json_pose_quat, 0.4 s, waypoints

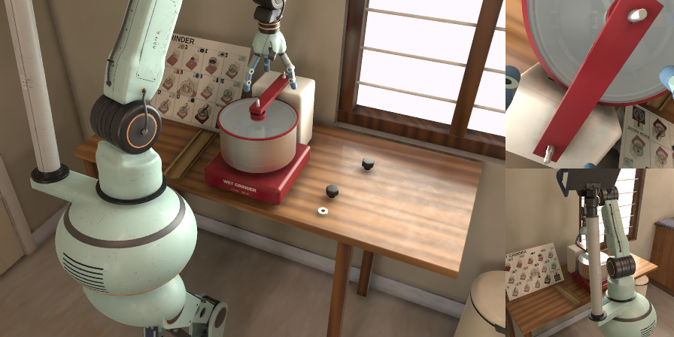R 452 -134 282, 0 0 -100, 0 100 0, 139, tips 0 -77 148, 67 39 148, -67 39 148. Base. Camera -765 -689 979, 71 36 -61, 44 -90 -2
{"arm": {"position": [0.452, -0.134, 0.282], "rotation": [0.001, -0.002, -1.000, 0.002], "gripper": 0.139, "thumb": [0.000, -0.077, 0.148], "index": [0.067, 0.039, 0.148], "middle": [-0.067, 0.039, 0.148]}, "base": [0.000, 0.000, 0.000]}

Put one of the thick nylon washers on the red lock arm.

{"arm": {"position": [0.451, -0.135, 0.286], "gripper": 0.142, "thumb": [0.000, -0.076, 0.147], "index": [0.066, 0.038, 0.146], "middle": [-0.066, 0.038, 0.147]}}
